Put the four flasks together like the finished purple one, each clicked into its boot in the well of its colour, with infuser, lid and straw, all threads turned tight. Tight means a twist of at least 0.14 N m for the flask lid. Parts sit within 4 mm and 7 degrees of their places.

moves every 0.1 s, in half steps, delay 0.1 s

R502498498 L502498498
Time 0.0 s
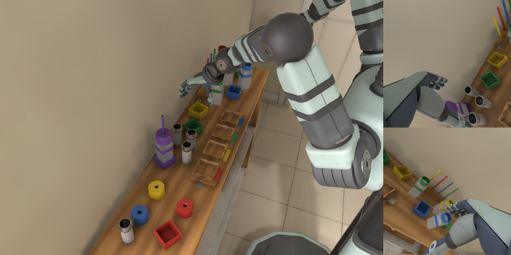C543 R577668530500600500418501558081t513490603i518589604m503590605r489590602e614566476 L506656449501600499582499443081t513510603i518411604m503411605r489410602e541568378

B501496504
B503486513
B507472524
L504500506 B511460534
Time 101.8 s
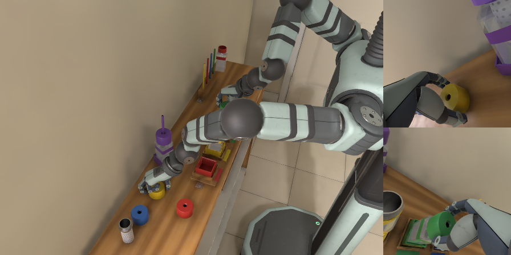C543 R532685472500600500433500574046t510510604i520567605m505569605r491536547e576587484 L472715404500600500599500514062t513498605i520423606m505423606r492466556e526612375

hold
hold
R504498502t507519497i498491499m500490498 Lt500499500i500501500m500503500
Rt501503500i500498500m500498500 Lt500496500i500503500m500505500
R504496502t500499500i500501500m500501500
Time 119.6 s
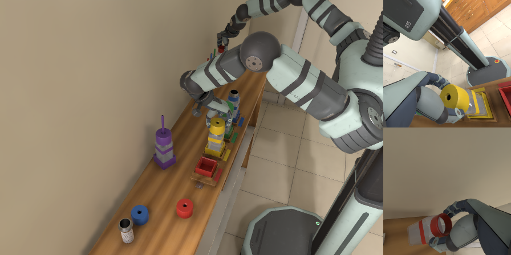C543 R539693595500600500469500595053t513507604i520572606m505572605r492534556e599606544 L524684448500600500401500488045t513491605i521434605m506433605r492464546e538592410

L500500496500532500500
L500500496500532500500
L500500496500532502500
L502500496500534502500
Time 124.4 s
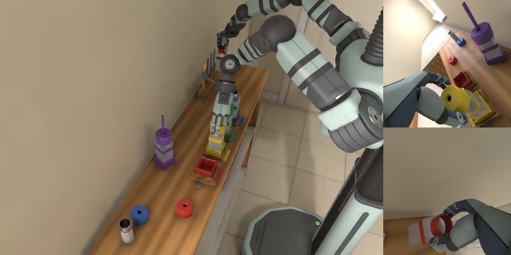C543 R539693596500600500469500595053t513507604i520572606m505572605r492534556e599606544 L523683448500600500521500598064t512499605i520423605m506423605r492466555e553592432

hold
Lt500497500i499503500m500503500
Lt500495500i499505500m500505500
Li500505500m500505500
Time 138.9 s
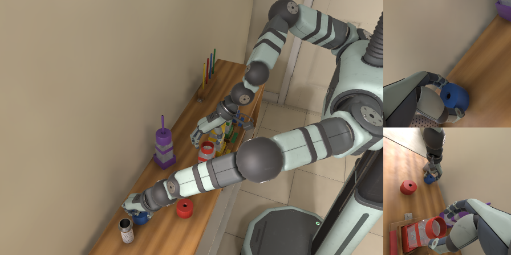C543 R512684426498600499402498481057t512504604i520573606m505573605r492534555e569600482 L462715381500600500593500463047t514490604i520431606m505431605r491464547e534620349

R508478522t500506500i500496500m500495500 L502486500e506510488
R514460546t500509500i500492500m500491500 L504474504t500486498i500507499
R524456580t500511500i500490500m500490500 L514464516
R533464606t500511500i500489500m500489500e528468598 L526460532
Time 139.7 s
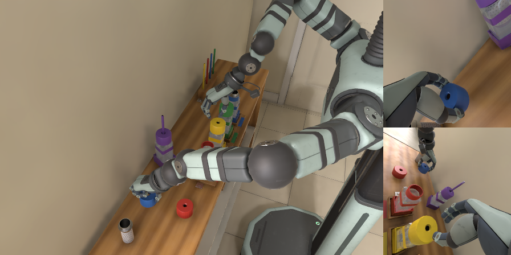C543 R521674458498600498402498481029t512518604i520559606m505559605r492534555e582590515 L471701394500600500593500462046t513490604i521431605m505431605r491464547e538611345

R539502618t500504499i500497499m500497499r500500499e562508596 L560438584
R539504620t500501500i500499500m500500499r500499500e570516594 L560440586
R539504620500502500500t500502500i500498500m500499500r500499500e578520588 L558442588
R537506620t501506499i499497499m500498499r500500499e582526580 L558446588
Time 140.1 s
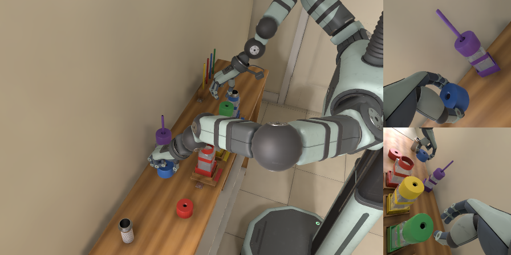C543 R529675484498600499402498482024t513520604i520557605m505557605r492533555e598593536 L483688412500600500593500462046t513490604i521431605m505431605r491464547e537602352

R537506618502502500500t500501500i500501500m500501500r500501500e586528570 L560448588502498500500
R535506620502502498500e588534562 L560452590
R535504620m500502501r500500501 L562458592
R533504622500504500500 L562462594
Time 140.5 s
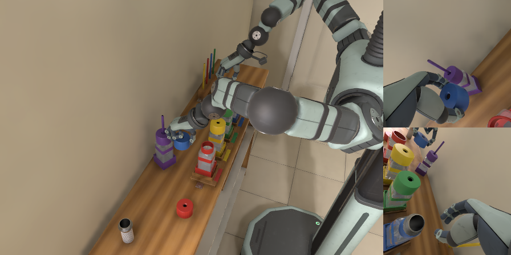C543 R537677510499600499401499483023t513522604i520557605m505557605r492534555e617600550 L496677431499600500593501463046t513490604i521431605m505431605r491464547e536591368

R531502620502504500500 L564466596
R529502610t500499500 L564474594e508474598
R522502586502502498500 L566482594e510482600
R514504558 L566488592
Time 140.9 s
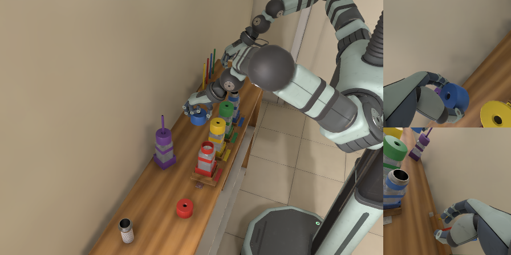C543 R543678535499600500401499485024t513521604i520558605m505558605r492534555e632606555 L510671452499600500593501463046t513490604i521431605m505431605r491464547e538584389

R506502528 L566492592
L568496590
L572498592
L572502590
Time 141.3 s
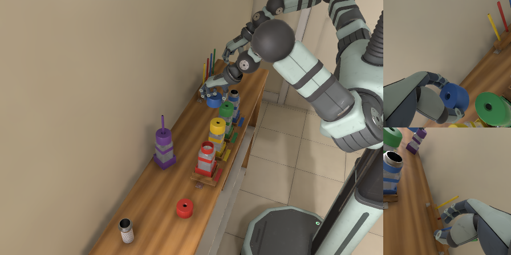C543 R544679541500600500401500486025t513521604i520558605m505558605r492534555e633607555 L524670472500600500593500463046t513490604i521431605m505431605r491464547e546582412

L574506588
L568508580e542524582
L554510564e528532564
L536512540502502500500e518528544
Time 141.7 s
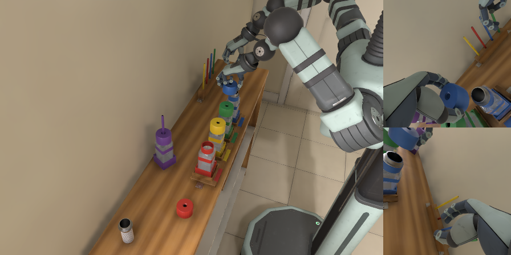C543 R544679541500600500401500486025t513521604i520558605m505558605r492534555e633607555 L540671491500600500593500463046t513490604i521431605m505431605r491464547e555587430

L518506518
hold
R502498496
hold
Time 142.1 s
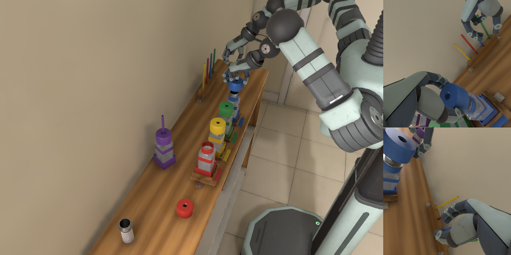C543 R544679541500600500401500486025t513521604i520558605m505558605r492534555e633607555 L543673495500600500593500463046t513490604i521431605m505431605r491464547e556588432

hold
hold
L500500494
R500498494
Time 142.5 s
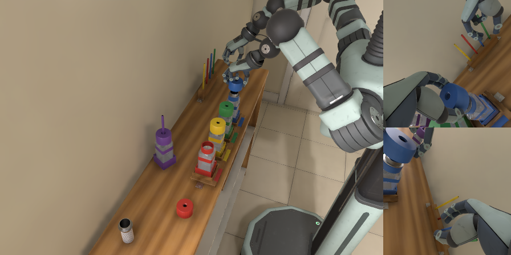C543 R544679541500600500401500486025t513521604i520558605m505558605r492534555e633607555 L543673495500600500593500463046t513490604i521431605m505431605r491464547e556588432

L500500494
hold
hold
hold
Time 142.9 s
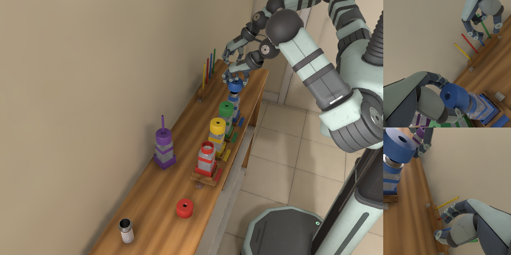C543 R544679540500600500401500486025t513521604i520558605m505558605r492534555e633607555 L542673495500600500593500463046t513490604i521431605m505431605r491464547e556588432

L500508496498500500500t501485499i499508500
L500516494t501484498m500508499
L500520494t501483498
L502522496
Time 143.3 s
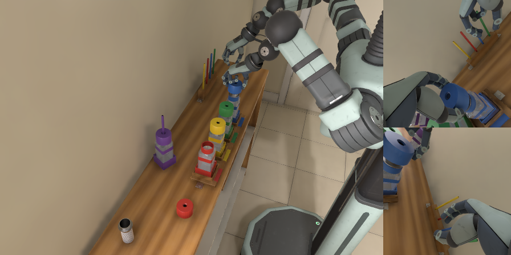C543 R544679540500600500401500486025t513521604i520558605m505558605r492534555e633607555 L542676494500600499593500463046t513490604i520431606m505432605r491464547e555590433

L502524496
L502524496
L502522498
L500516498500504500500
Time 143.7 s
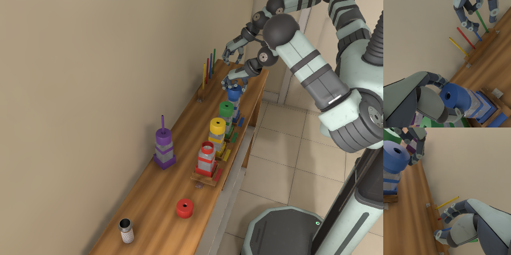C543 R544679540500600500401500486025t513521604i520558605m505558605r492534555e633607555 L542682494500600499593500463046t513490604i520431606m505431606r491464547e555593435

L500508496500522500500
L500504496500546500500
L500502496500576500500
L500502496500598500500e430504414
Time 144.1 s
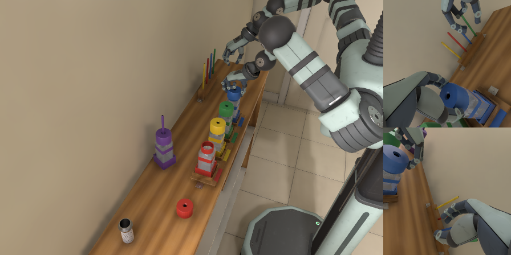C543 R544679540500600500401500486025t513521604i520558605m505558605r492534555e632606555 L542683495500600499576500435046t513490604i520431606m505431606r491464547e549591427

L500502496500606500500
L500502496500608500500
L502502496498612500500
L502502496498616500500
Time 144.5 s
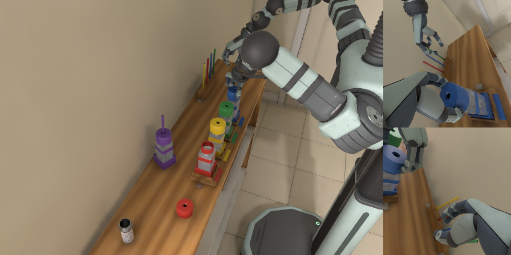C543 R544679540500600500401500486025t513521604i520558605m505558605r492534555e633607555 L542682495499600499506499400046t514490605i520431606m505431606r491464547e537595411

L500502496500620500500
L500502496500620500500
L500502496500602500500
L502498496500458500500
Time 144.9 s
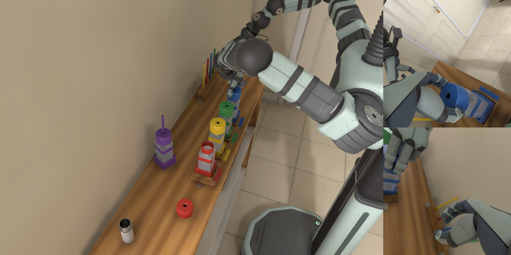C543 R544679540500600500401500486025t513521604i520558605m505558605r492534555e633607555 L542683495500600500430500428046t514490605i520431606m505431606r491464547e537600417

L502498496
hold
hold
hold
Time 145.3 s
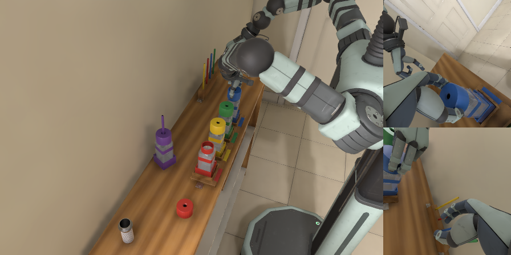C543 R544679540500600500401500486025t513521604i520558605m505558605r492534555e633607555 L542682494499600500459500409046t513490604i520431606m506431606r491464547e536597412

hold
L500502496500524500500
L500504496500552500500
L500506498498582500500
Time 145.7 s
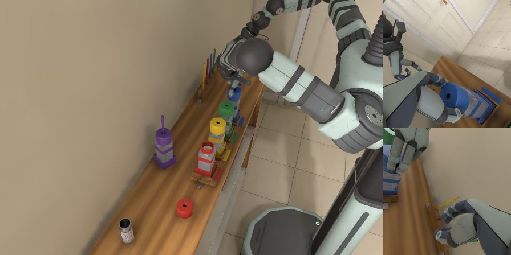C543 R544679540500600500401500486025t513521604i520558605m505558605r492534555e633607555 L542683495500600500444500417046t513490605i520431606m505431606r491464547e536599414

L500506498498606500500
L500504498498616502500i499509499
L500504498498616502500
L500504496498592502500
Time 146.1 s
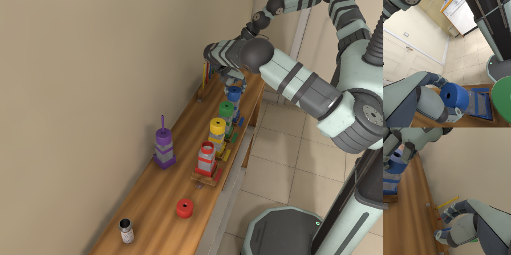C543 R544679541500600500401500486025t513521604i520558605m505558605r492534555e633607555 L542683495500600500401500483046t514490605i520431605m505431605r491464547e543607431

L502504496500566502500
L500504496500542500500
L500502496500528500500
hold
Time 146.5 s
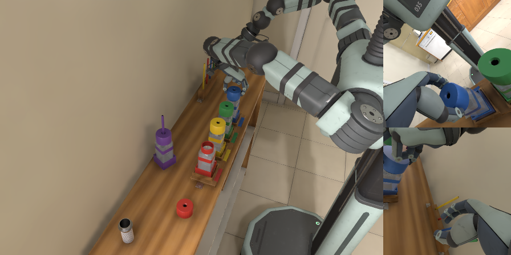C543 R544679540500600500401500486025t513521604i520558605m505558605r492534555e633607555 L542683495501600500402500519046t514490605i520431605m505431605r491464547e548614439

L500502496500506502500
L500502496500502502500
hold
Lt500488499i499507500m500506499
Lt500496500i500502500m500502500
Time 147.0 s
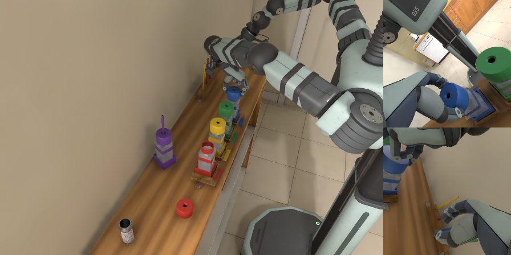C543 R544679540500600500401500486025t513521604i520558605m505558605r492534555e633607555 L542683495500600500402500521048t513491605i520429605m505430605r491464547e548614439

Lt500501500i500499500m500499500
L500500496
L500500496500496500500t500501500
L500500494500480500500t500501500i500499500m500499500
L502500492502458500500t500503500i500497500m500497500
L502500492502428500500t500507500i500493500m500493500r500501502
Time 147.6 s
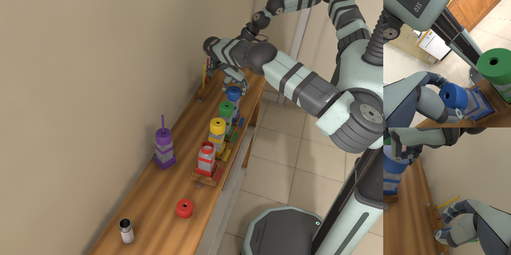C543 R544679541500600500401500486025t513521604i520558605m505558605r492534555e633607555 L542683495500600500400500506052t513493605i520428605m505428605r491464547e546611436

L502500494502404500500m500493500r500501504
L502498496502392500500i500497500m500496500r500501504e458456418
L502496498502392500500m500499500r501501505
L502498498502392500500t499500500i500501500r501501504
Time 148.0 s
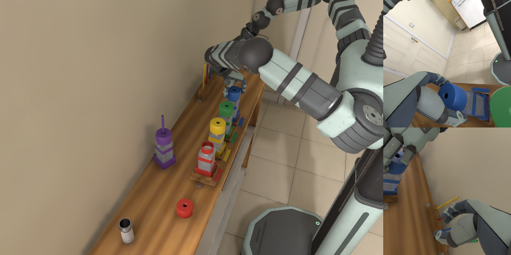C543 R544679540500600500401500486025t513521604i520558605m505558605r492534555e633607555 L542683494500600499424499436064t513499605i520422605m505422605r491465551e538601419

L502498498502390500500r500501504e482480444
L502498498502390500500
L502498498502392500500
L502498498502392500500
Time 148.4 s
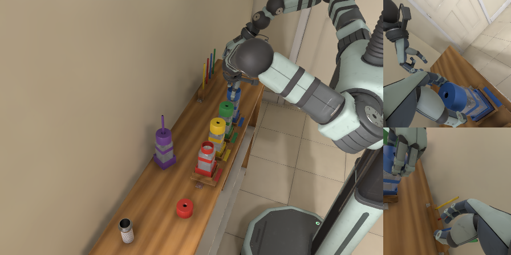C543 R544679540500600500401500486025t513521604i520558605m505558605r492534555e633607555 L542683494500600499495499400063t512498605i520423605m505422605r491466555e536595411

L502498498502390500500
L500498500502392500500e548486572
L500498500502392500500
L500500500500390500500
